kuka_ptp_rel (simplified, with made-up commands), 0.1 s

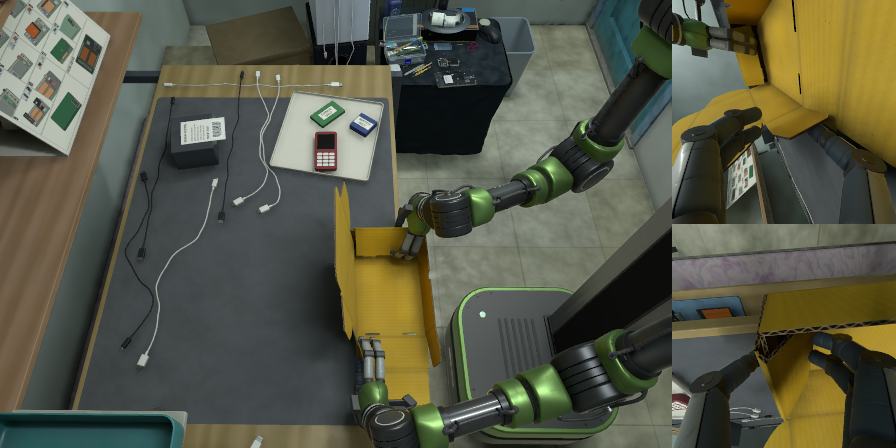R joints -28 0 104 -43 -101 -66, 493 -102 836, 35 4 -94, -3 100 3, 42, tips 0 -24 144, 12 37 144, -12 34 146. L joints 16 15 76 32 -86 -110, 579 176 855, 12 -93 -35, 24 37 -90, 48, tips 0 33 145, 12 -32 146, -12 -32 146. Torso joints 637. Base. Camera 623 476 1890, 1 -51 -86, -100 -1 -1

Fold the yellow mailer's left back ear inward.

R: GRIP(26.9)
L: PTP_REL {A1 -1.82, A2 -3.26, A3 4.77, A4 -1.63, A5 1.31, A6 1.88}
L: GRIP(49.2)
L: SET_thumb({thumb_x 0.0, thumb_y 1.2, thumb_z 0.0})
